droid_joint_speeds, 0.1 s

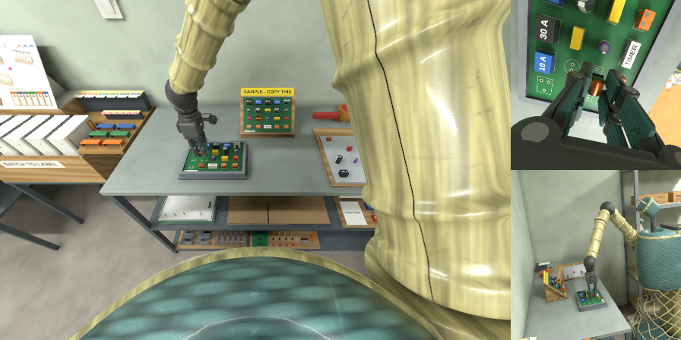R joints 142 -13 34 100 -17 -44 142, 649 168 80, -1 -1 -100, -100 8 1, 19. Torso joints 510. Base. Camera 128 -6 554, 65 -5 -76, -7 -100 0

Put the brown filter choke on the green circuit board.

[-0.08, -0.05, -0.06, 0.00, 0.00, 0.10, -0.01, 1.00, 0.000, 0.000, 0.000, 0.00]
